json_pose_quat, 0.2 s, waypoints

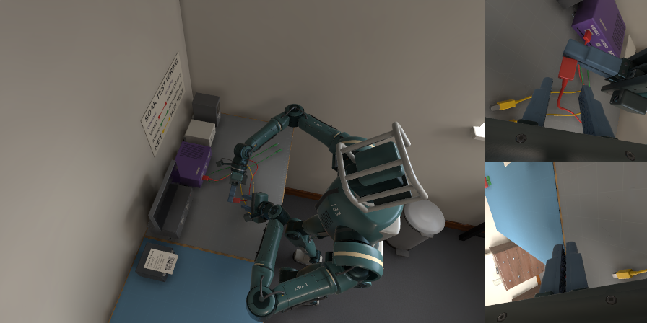R 501 -1 136, 7 77 -63, 11 -63 -77, 3. L 439 5 153, 66 -42 -62, 13 -75 65, 33. Base. Camera 373 539 1271, 9 -54 -84, -98 -21 4
{"right": {"position": [0.501, -0.001, 0.136], "rotation": [0.427, -0.902, -0.037, -0.056], "gripper": 0.003}, "left": {"position": [0.439, 0.005, 0.153], "rotation": [0.302, 0.883, 0.180, 0.311], "gripper": 0.033}, "base": [0.000, 0.000, 0.000]}

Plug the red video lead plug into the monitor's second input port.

{"right": {"position": [0.501, -0.002, 0.137], "rotation": [0.426, -0.902, -0.039, -0.056], "gripper": 0.000}, "left": {"position": [0.466, 0.003, 0.143], "rotation": [0.304, 0.882, 0.175, 0.314]}}
